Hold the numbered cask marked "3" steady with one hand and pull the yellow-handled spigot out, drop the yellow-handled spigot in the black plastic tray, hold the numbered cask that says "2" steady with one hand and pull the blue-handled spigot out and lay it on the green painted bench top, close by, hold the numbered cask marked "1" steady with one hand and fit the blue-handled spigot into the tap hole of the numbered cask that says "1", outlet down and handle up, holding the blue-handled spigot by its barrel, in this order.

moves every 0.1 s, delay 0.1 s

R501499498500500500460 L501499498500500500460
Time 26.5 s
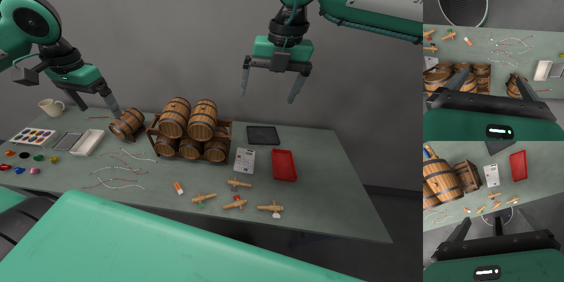C550 R533562333500600499597500474110e614519288 L417574334500600500404500527110e345549282

R501500498500500500460 L504500498500500500460
R501501499499501500460 L509502498500499500460
R502504499498501500464 L517504499499498500460
R503506500498502499500 L525507499499497499466e508487515
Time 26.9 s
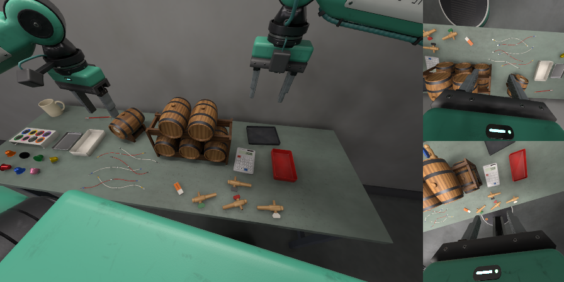C550 R533563333500600498596499473051e614519288 L420575333501600500403501526057e346548283

R504509500497503499500 L533510499499495499500e511486521
R504511500496503499500 L541513498498494498500e516478525
R505513501495504498500 L546514497498492498500e520471527
R507514501494505498500 L547514496498491497500
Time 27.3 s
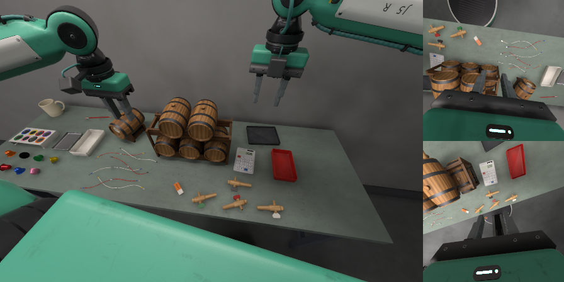C550 R535567334502600493595496470044e614520289 L435580333502600497402503518034e351540291

R509515502494505498500 L547514496497490497500
R511516503494505498500 L546514496496489497500
R512515504494505498500 L542512496496489497500e528479527
R512513503495505499500 L536509495496490497500e524483521
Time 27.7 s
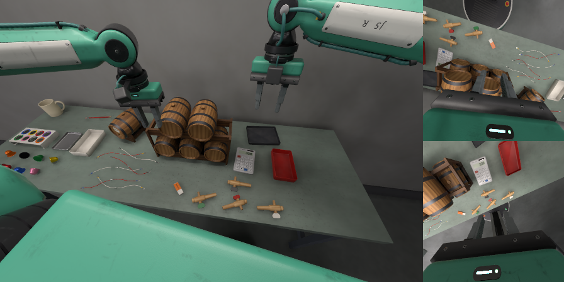C550 R538574335504598483592490463044e613524291 L454587332506600492400506503034e362529303

R509510502497504499500 L527506495497491497500
R507506501498503499500 L518505497498494498500
R504502500 L510502498499497499500
hold
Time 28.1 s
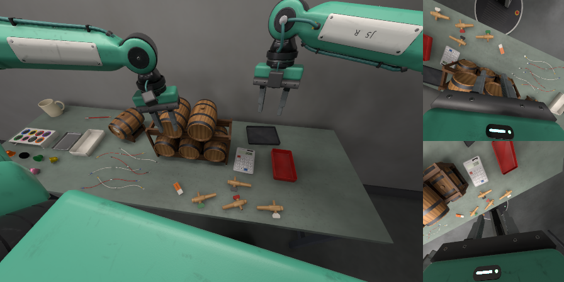C550 R541578337505597478590486459044e613527292 L464590331510599489401509492034e370524310

hold
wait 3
R501499498 L502498498
hold
hold
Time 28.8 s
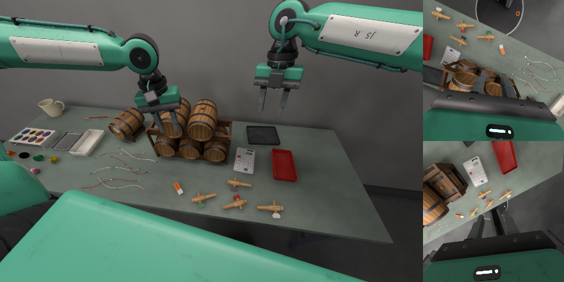C550 R542578337505597478590486459044e614527292 L465590331510599489401509491034e371524311

R501499498 L500499498
hold
B501500501
B504501507
L501499499 B509502518
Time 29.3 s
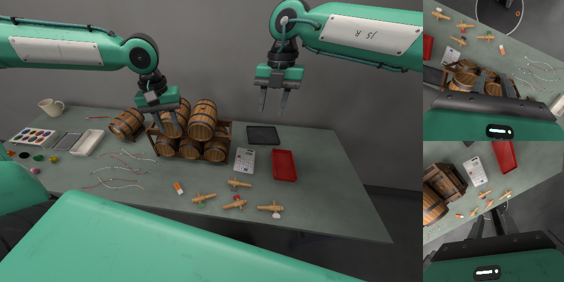C550 R542578337505597478590486459044e614527292 L465590331510599489401509491034e371524311

B516504531
B523506543
B528508553
B532509562
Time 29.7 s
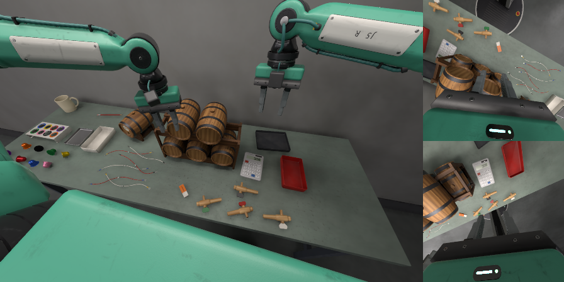C550 R542578337504598478590487459044e611527297 L465590331510599489401509491034e368524311

B536511569
R499498497 B539512574
B540512576
B540512578
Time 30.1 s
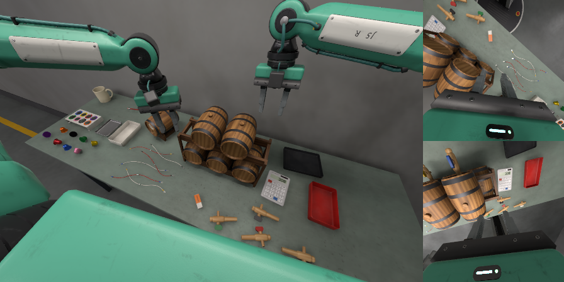C550 R542578337505597478590487459044e613527292 L465590331510599489401509491034e370524311

B539512576
B538511572
B535510566
B530509559
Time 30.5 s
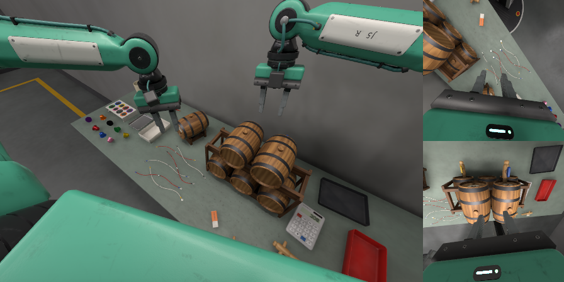C550 R542578336505597478590486459044e614527291 L465590330510599488401509491034e370524310

B525507549
B520505539
B514503526
B507502513
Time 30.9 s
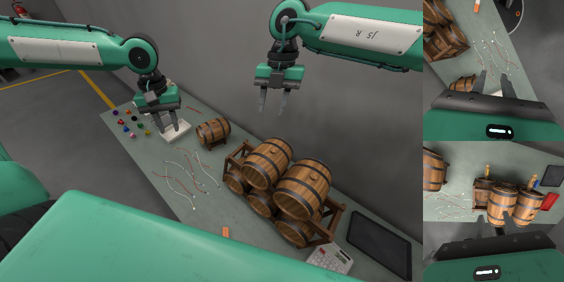C550 R542578336505597478590486459044e614527292 L465590330511599488401510491034e370524310

hold
hold
hold
hold
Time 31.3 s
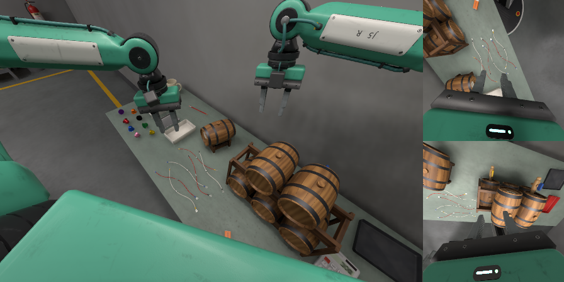C550 R542578336505597478590486459044e614527292 L465590330510599489401509491034e371524311

hold
hold
hold
R501500498 L502499498
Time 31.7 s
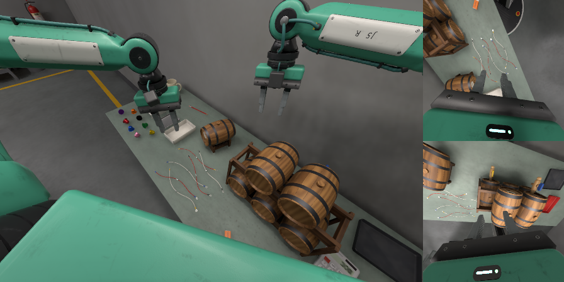C550 R542578337505597478590486459044e614527292 L465590331510599489401509491034e371524311

R502505500499501500500 L507501498500499500500
R504512503497503500500 L514504498499497500500
R506523506494506500500 L525509498497494499500
R508532509492508500500 L534512498496491498500
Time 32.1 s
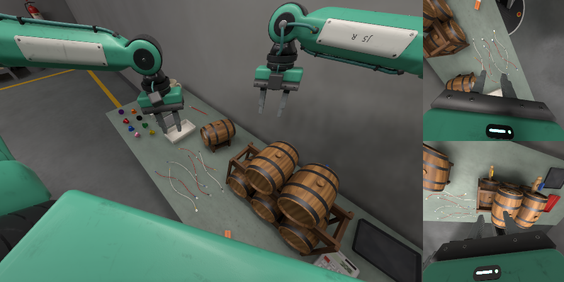C550 R543582338504597475589485456044e614531294 L469591331511599488401509488034e376522315

R510541512490510501500 L543515498495488498500e538491526
R511546514489511501500 L550517497494486498500e545492529
R511549514490512501500 L553518496494485498500e548497529
R511549513492512502500 L553519497493485498500e548502527
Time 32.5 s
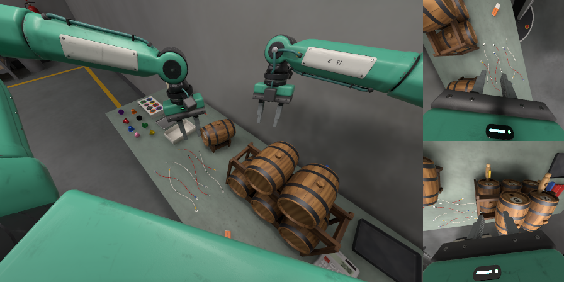C550 R546598343499592462582479448044e612540297 L485597330515597482405510472034e388519324

R512549509495512503500 L553519497492485498500e549505525
R514549505498511504500 L553518497492484498500e549508523
R517547500500509505500 L553518497492484499500e548511521
R519545496502507505500 L552518497493486499500e547514518
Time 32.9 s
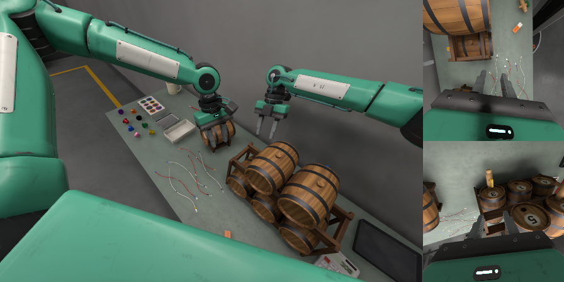C550 R552622347487588454572477435044e615557297 L511607329523594475415506448034e414521336

R519541493503506505500 L547517497494488499500e543516515
R517534492503505505500 L539514497495490499500e536514511
R512524493502503504500 L528509498496493499500e526510507
R507515495501502502500 L517505499498495499500
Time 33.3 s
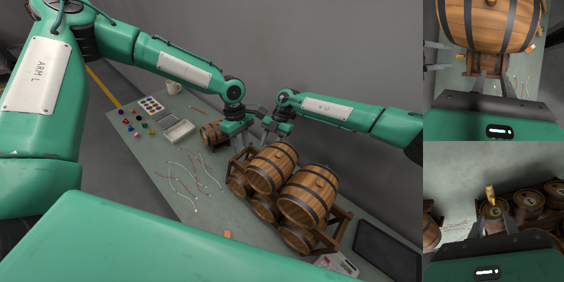C550 R558637345477588458568484429044e621564292 L528613328527592470424501435034e427525340

R502506497501501501500 L507502499
hold
hold
hold
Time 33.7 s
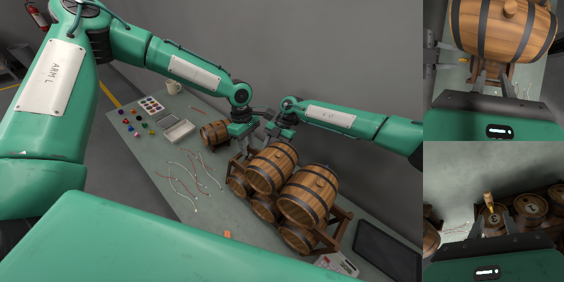C550 R560642344474588460567486427044e623567290 L533615328529591470427500432034e432526341

R500499500
L500499499
hold
L499499499
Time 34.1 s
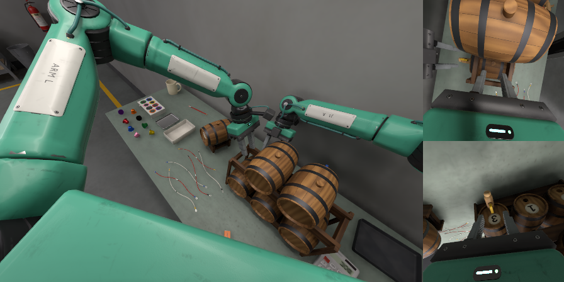C550 R561641344474588460567486427044e623567291 L533615328529591470427500432034e431526341

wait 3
R499503500 L500503498499500500500
R498507500 L502508497
R498512501 L505514494500501500500
R497516501500499499500 L507518492500501500500
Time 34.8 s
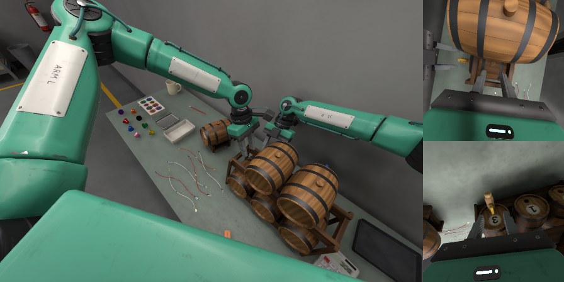C550 R560643345474588460567486427044e623568291 L533617328529591469427500432034e432528342

R496519497 L508524490
R494521493500500500500 L508528490
R494521491e497510501 L508526490e518514504
R493521489 L506521491e516510502
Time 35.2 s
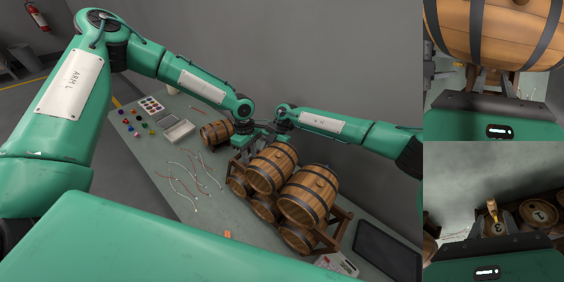C550 R559651344475588459568486428044e621572292 L537627324528590468426499432034e438533343

R494517490 L504514493
R496512493500500500460 L502508496500500500466
R498506496500500500460 L500504498
R498502498500500500460 L499503499
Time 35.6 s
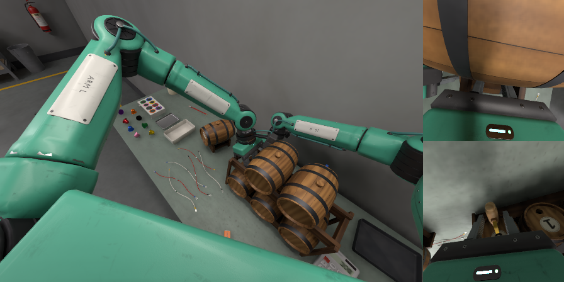C550 R557659340475588459568486428044e620576292 L539634321528590468426499432031e443536344

R499499499
L499503499
hold
R500499500501500500460
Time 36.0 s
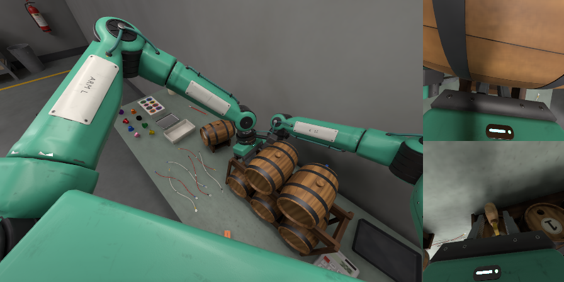C550 R556660340475588459568486428040e620576292 L539634322528590468426499432017e443536344

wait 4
R499499500
hold
hold
R501498502499500499500 L499505499
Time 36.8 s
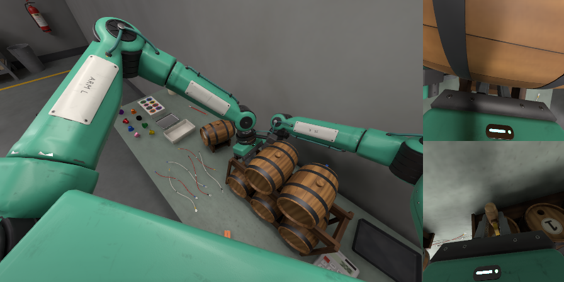C550 R556660340475588459568486428022e620576292 L539634322529590468426499432017e443536345

R503498503498500498500 L499507499
R504497504495500495500
R505497504492501491500
R505498504490501489500 L498507498
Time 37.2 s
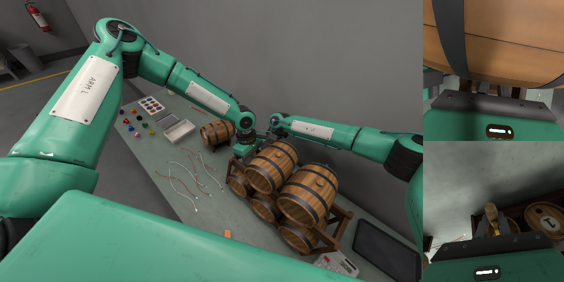C550 R557660341479586454567479429022e618576294 L539634322529590468426500432017e443537345

R505498504489500488500
R505497504489500487500 L497507497
R505497503490500487500
R505497504491500488500
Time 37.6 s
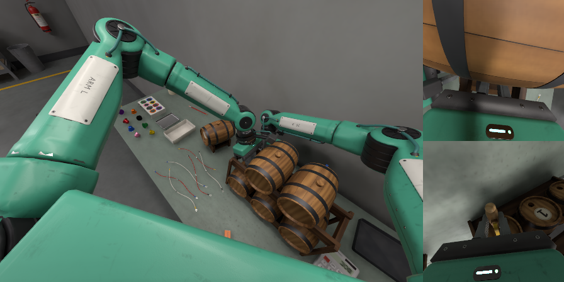C550 R558659341493580440562456435022e608577301 L539634322530590468427500432017e443537345

R506497505491499488500
R506496506493498489500
R507496507495498490500
R508496508499498493500
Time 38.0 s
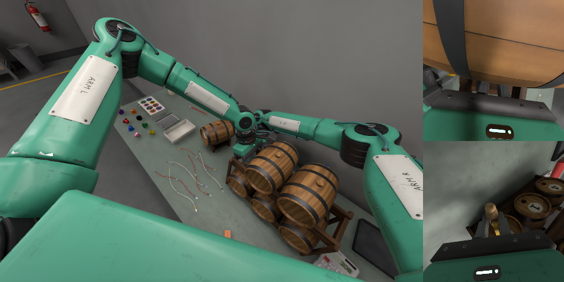C550 R559659342505571430555439443022e597578306 L540634322530590469427501432017e443537345

R508497509502497495500
R510497510505497497500 L497507496
R510497511506497498500 L497506496
R510497511506497498500 L497505496
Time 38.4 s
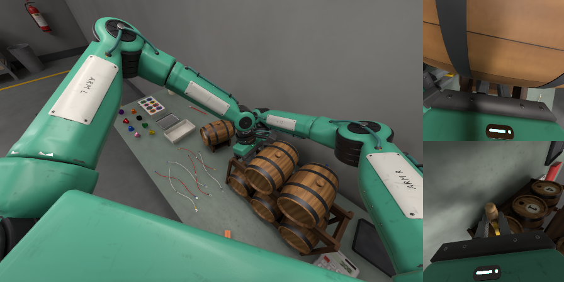C550 R561658344511572431554438443022e593578307 L540634323530590469427501432017e443537345

R506498507505497499500
R503498503504498500500
hold
hold
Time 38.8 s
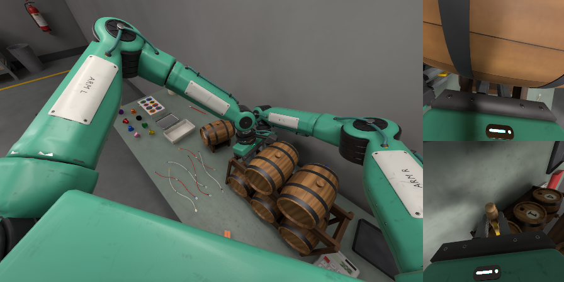C550 R563658347514576437555441441022e594575307 L539634322530590468427500432017e443536344

hold
hold
hold
R499499498
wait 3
R500498500 L497503496500501501517
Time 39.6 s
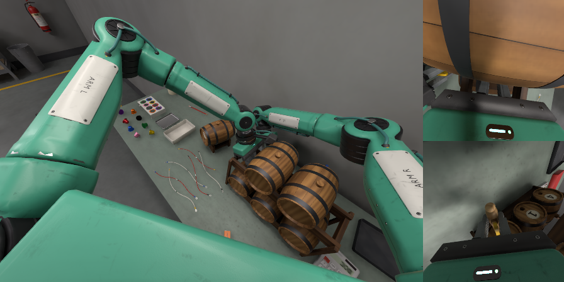C550 R563658347514576436555441441022e595575306 L539634322529590468427500432017e443536344

R501498501501499499500 L497501497
R502497503502498498500 L497492501
R504497505502498498500 L496482504
R505496505503498497500 L492470508
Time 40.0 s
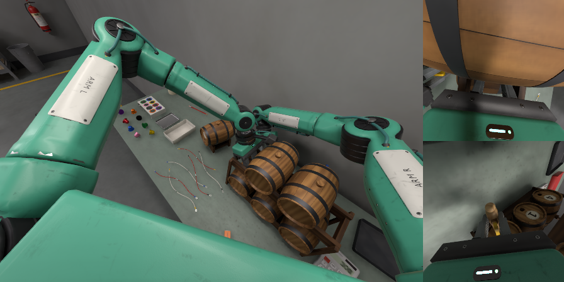C550 R564657348516577438555441441022e594574307 L538633322528590468426500433034e442536344

R505494503504498497500 L489464511e481485496
R508485500506498499500e511484498 L490466511
R513476496509499501500e526472491 L494473509500501500500
R518465491512500503500e541466483 L498481507501502501500e496499500
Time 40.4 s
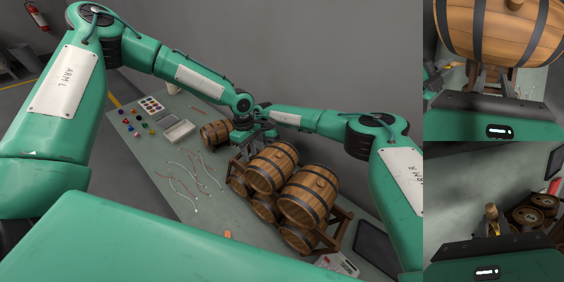C550 R566654349520580443555443439022e597570306 L535620326529590468426500433034e435529342

R521457487514501505500e549464474 L501486507501503501500e499500500
R522454485514502506500e550465467 L502490506e502501500
R521453484514503506500 L502488506500502500500e502500500
R521454483515503507500 L502488506501503500500
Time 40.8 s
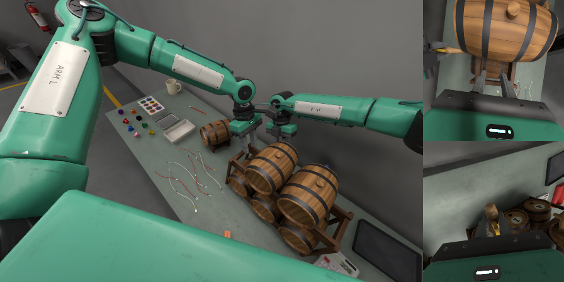C550 R575638345514591460558460429022e617554295 L534614330527591468424500435034e433528342

R522455482515503507500 L503488507501503500500
R523456481514504508500 L504488507501503501500
R524458479514505508500 L505487508501503501500
R525461476514505509500 L506486508501504500500
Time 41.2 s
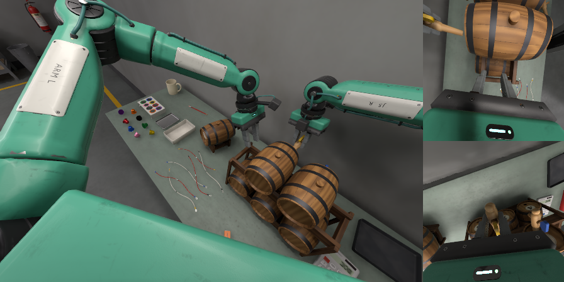C550 R584618338503598481557483420022e637543275 L536609333525591468421500439034e434527342

R526463474515505510500e533497436 L507486508501504500500
R527468472514506510500 L508486507501503500500
R528474470514507510500 L510485507501504500500
R529483468513507511500 L511485508501504501500
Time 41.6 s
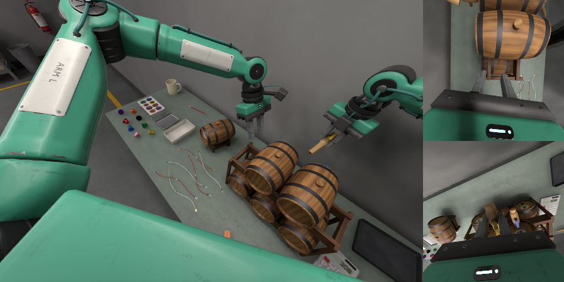C550 R596603328488599504551509414022e652542246 L539603337523592468418501443034e437526341

R530492467513508511500 L513486508501504501500
R531503467512509510500 L513486507501505500500e519497498
R532512467511509509500 L513487506501505500500e520498498
R531522469509509508500 L513487506501505500500
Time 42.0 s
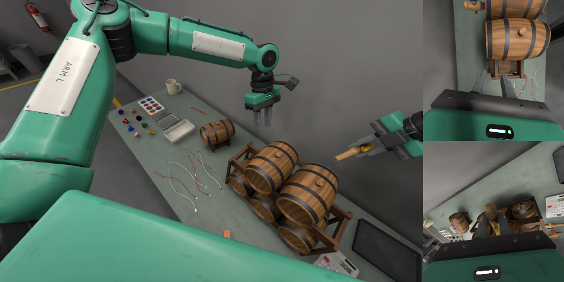C550 R609599314474593525537534413022e658552214 L545597341520592467414500449034e444525341

R529529472507509507500 L512489504501505501500
R528535476506509505500 L511489503501504501500
R527539478505510503500 L511489501501504500500
R526541479504510502500 L511489500501504500500
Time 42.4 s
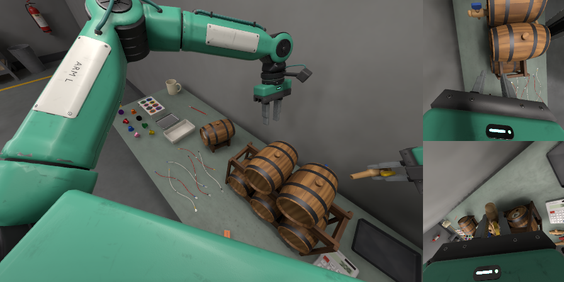C550 R623612302469586540520547414022e655561188 L551592343516593467411500455034e451525340

R525543480503510501500e490508475 L511489498501505500500
R525544481502510500500 L512489496501505500500
R525544481502510498500 L512488495500504500500
R523544480501510497500 L512487494500504501500
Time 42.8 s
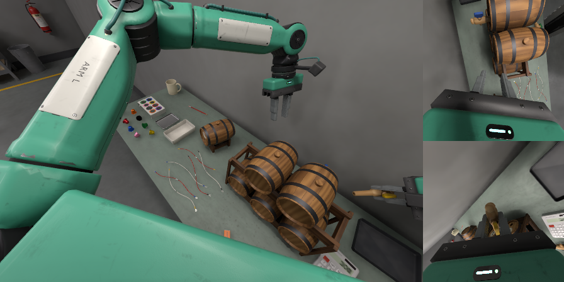C550 R634630294474583548506552415022e650564176 L556587343514594467408500461034e458524339

R521540481501510497500 L511487494501504501500
R517531485501508498500e498501496 L510489494501504500500e516496494
R511520490500505498500 L506492496e512496495
R505509495500503499500 L502496497e507499497
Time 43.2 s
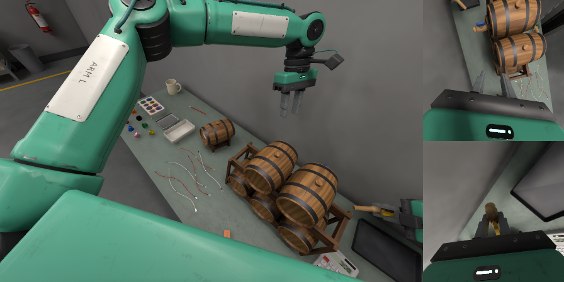C550 R643648287483583553496553415022e648564172 L562583341511594467406500467034e464523337

hold
hold
hold
hold
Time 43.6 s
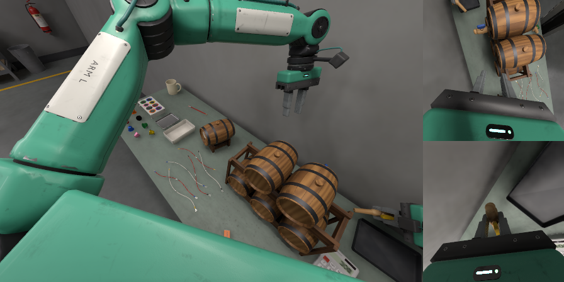C550 R645650285485583553495553415022e648565172 L563581340511594467405500467034e465522336

hold
L498499499
R498498500 L497499499
hold
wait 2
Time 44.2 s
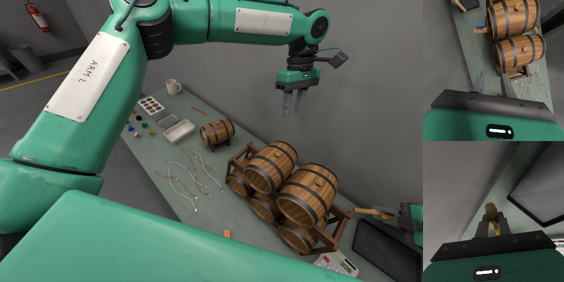C550 R645650286485583553495553415022e648565172 L562581340511594467405500467034e465522336

B498499502
B493494506
B485488512
B477481519
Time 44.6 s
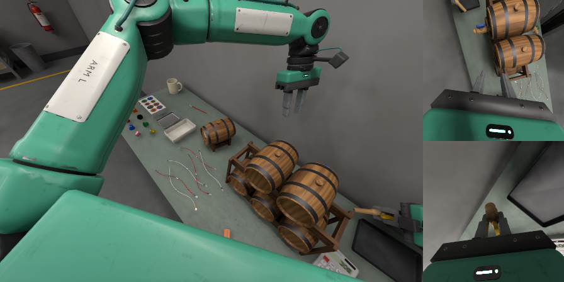C550 R645650285485584553495553415022e648565171 L562582340511594467405500467034e466522336

B469475526
L499498497 B463469531
B458464535
R499499500 B454461538
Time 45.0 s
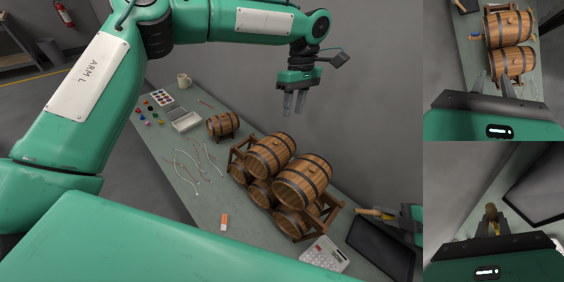C550 R645650285485583553494553415022e647565172 L563581339511594467405500467034e466521339

B450458542
B449456544
B448456544
B448456543
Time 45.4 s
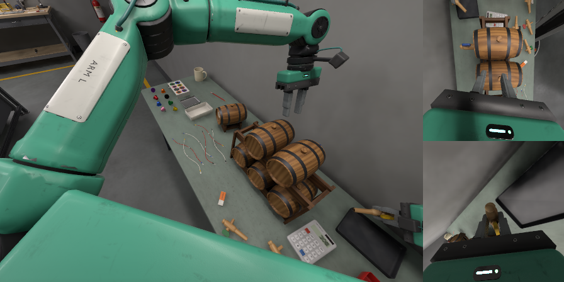C550 R645650286485583553495553415022e646565173 L562581340511594467405500467034e466522340

B451458541
B454460539
B458465536
B463469531
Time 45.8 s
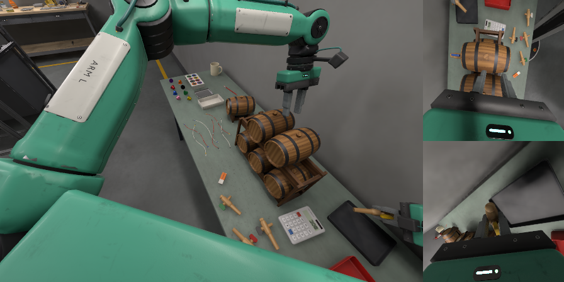C550 R645650286485583553495553415022e647565173 L562581340511594467405500467034e465522340

B469475526
B476481520
B484487513
B492493506
